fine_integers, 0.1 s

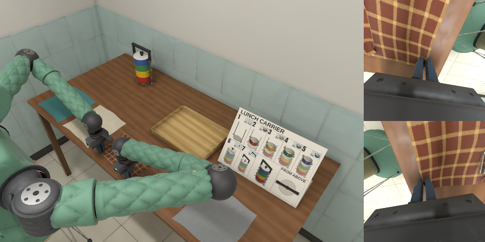R 478 -84 793, 0 0 -100, 100 0 0, 8. L 490 146 793, 0 0 -100, -100 1 0, 8. Base. Camera 13 -840 1931, 55 49 -68, 66 -75 -1
47764,-8380,79312,-22215,-22200,6,847,48964,14555,79313,22148,-22267,-24,804,0,0,0

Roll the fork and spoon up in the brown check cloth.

47777,-8412,79010,-22241,-22188,-2,927,48964,14551,78997,22146,-22260,-35,906,-7,-12,-1
